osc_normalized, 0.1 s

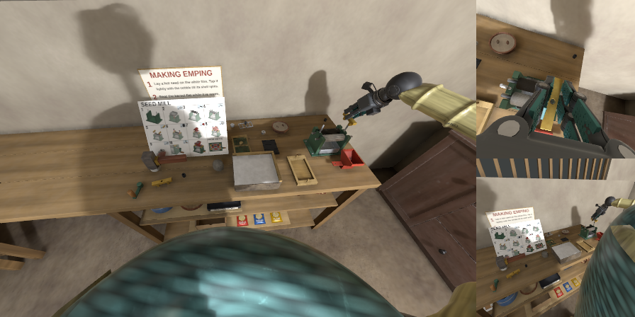R 861 -430 227, 53 14 -84, 24 -97 0, 17. Camera 127 10 676, 63 10 -77, 15 -99 0

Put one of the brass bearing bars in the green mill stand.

[0.019, -0.033, -0.031, 0.000, 0.000, 0.000, 1.00]
